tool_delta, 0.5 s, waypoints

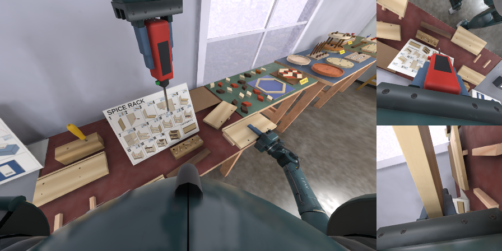R 318 500 420, -51 0 86, 0 100 0, 16. L -65 112 296, 0 100 0, -71 0 -71, 42. Base. Head 0 49. Camera 1403, 0 75 66, 100 0 0

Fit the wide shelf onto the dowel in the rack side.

R500499500500500500485 L500500499500500500490 B484500522 E500500
